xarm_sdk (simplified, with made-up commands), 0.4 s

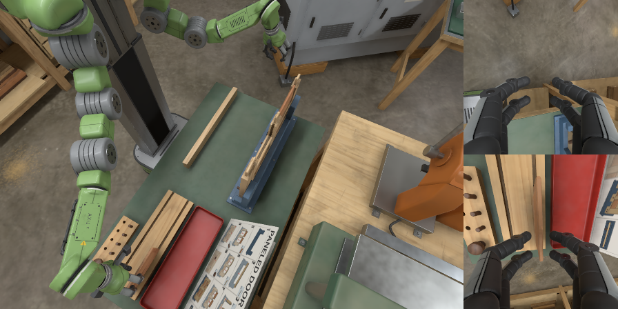R 451 -673 121, 14 0 -99, 99 -1 14, 28, tips 19 -22 147, 18 22 146, -18 22 146, -18 -23 146. L 496 390 170, 26 25 -93, 97 -7 25, 34, tips 18 25 147, 18 -25 146, -18 -25 146, -18 25 146. Base. Camera 712 -497 972, -19 38 -91, 88 47 1
right.set_servo_cartesian([451.5, -672.5, 120.9, 172.2, -0.3, 89.7])
right.set_gripper_position(190)
right.move_thumb(18.5, -22.2, 146.7)
right.move_index(18.4, 22.0, 146.2)
right.move_middle(-18.4, 22.3, 146.3)
right.move_ring(-18.4, -22.7, 146.4)
left.set_servo_cartesian([496.1, 389.9, 169.8, 164.9, -15.0, 89.9])
left.set_gripper_position(232)
left.move_thumb(18.1, 25.2, 146.6)
left.move_index(18.4, -25.1, 146.2)
left.move_middle(-18.4, -25.3, 146.2)
left.move_ring(-18.4, 25.0, 146.5)
base.move(0.0, 0.0, 0.0)

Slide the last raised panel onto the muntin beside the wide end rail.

right.set_servo_cartesian([452.9, -671.3, 109.8, 172.4, -0.1, 89.8])
right.set_gripper_position(193)
right.move_index(18.4, 22.1, 146.1)
right.move_middle(-18.4, 22.1, 146.2)
right.move_ring(-18.4, -22.8, 146.3)
left.set_servo_cartesian([496.1, 389.6, 169.9, 164.9, -15.0, 89.9])
left.set_gripper_position(231)
left.move_thumb(18.1, 25.3, 146.5)
left.move_index(18.4, -24.7, 146.1)
left.move_middle(-18.4, -25.8, 146.2)
left.move_ring(-18.4, 24.5, 145.8)
base.move(0.2, 0.0, 0.0)
